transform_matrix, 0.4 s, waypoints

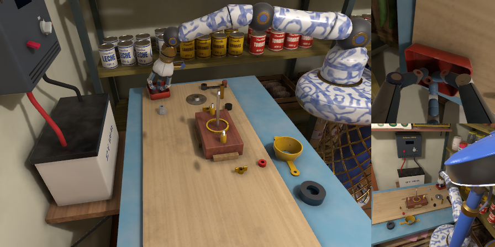R 776 -190 49, 32 -21 -93, 21 97 -14, 12, tips 0 -19 146, 5 3 141, -15 9 146. Base. Camera 771 828 593, -9 -80 -60, -99 14 -5
matrix: -0.926 0.208 0.315 0.776 0.147 0.967 -0.206 -0.190 -0.348 -0.145 -0.926 0.049; gripper: 0.012; thumb: 0.000 -0.019 0.146; index: 0.005 0.003 0.141; middle: -0.015 0.009 0.146
base: 0.000 0.000 0.000

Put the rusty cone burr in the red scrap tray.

matrix: -0.926 0.208 0.316 0.777 0.147 0.967 -0.207 -0.190 -0.348 -0.145 -0.926 0.045; gripper: 0.016; thumb: 0.000 -0.021 0.146; index: 0.007 0.003 0.141; middle: -0.016 0.010 0.146
